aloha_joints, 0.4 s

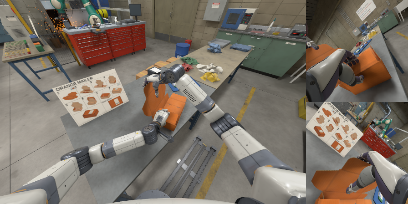R joints 57 19 -44 91 50 -69 4, 645 -9 1055, 16 15 -97, 70 68 22, 96, tips 15 -12 123, 21 106 124, 4 106 125, -13 107 122, -28 104 103. L joints 37 17 -74 100 -21 -49 66, 539 -108 887, 49 -28 -83, -72 41 -56, 46, tips 15 -16 124, 21 -78 126, 4 -77 125, -12 -78 122, -28 -80 109. Torso joints 744. Base. Head -2 45. Camera 131 -3 1459, 71 -3 -70, -4 -100 0
[0.640, 0.294, -1.292, 1.738, -0.361, -0.850, 1.159, 0.48, 0.015, -0.016, 0.124, 0.021, -0.078, 0.126, 0.004, -0.077, 0.125, -0.012, -0.078, 0.122, -0.028, -0.080, 0.109, 0.987, 0.339, -0.765, 1.584, 0.880, -1.204, 0.072, 1.00, 0.015, -0.012, 0.123, 0.021, 0.106, 0.124, 0.004, 0.106, 0.125, -0.013, 0.107, 0.122, -0.028, 0.104, 0.103, 0.744, 0.000, 0.000, 0.000, -0.043, 0.782]

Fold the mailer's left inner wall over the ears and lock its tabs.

[0.639, 0.293, -1.293, 1.736, -0.359, -0.850, 1.159, 0.47, 0.015, -0.016, 0.124, 0.021, -0.078, 0.126, 0.004, -0.076, 0.125, -0.012, -0.078, 0.122, -0.027, -0.080, 0.109, 1.000, 0.460, -0.717, 1.708, 0.984, -1.355, 0.085, 1.00, 0.015, -0.012, 0.124, 0.021, 0.106, 0.124, 0.004, 0.106, 0.126, -0.013, 0.107, 0.122, -0.028, 0.105, 0.102, 0.744, 0.000, 0.000, 0.000, -0.043, 0.782]
